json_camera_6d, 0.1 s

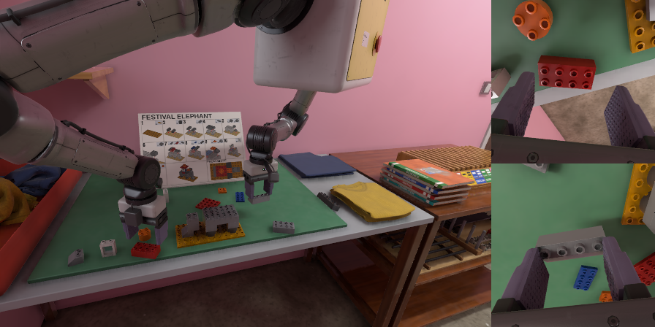R 42 87 785, -4 92 38, -88 15 -44, 56. L -248 177 622, -4 92 38, 98 12 -19, 72. Base. Camera 486, 4 -92 -38
{"right": {"position": [0.042, 0.087, 0.785], "rotation": [0.464, 0.358, -0.810, -0.885, 0.145, -0.443], "gripper": 0.056}, "left": {"position": [-0.248, 0.177, 0.622], "rotation": [0.216, -0.366, 0.905, 0.976, 0.116, -0.185], "gripper": 0.072}, "base": [0.000, 0.000, 0.000]}

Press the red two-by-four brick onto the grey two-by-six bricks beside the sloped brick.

{"right": {"position": [0.029, 0.083, 0.771], "rotation": [0.198, 0.384, -0.902, -0.979, 0.040, -0.198], "gripper": 0.047}, "left": {"position": [-0.256, 0.183, 0.619], "rotation": [0.131, -0.374, 0.918, 0.991, 0.087, -0.106], "gripper": 0.072}, "base": [0.000, 0.000, 0.000]}
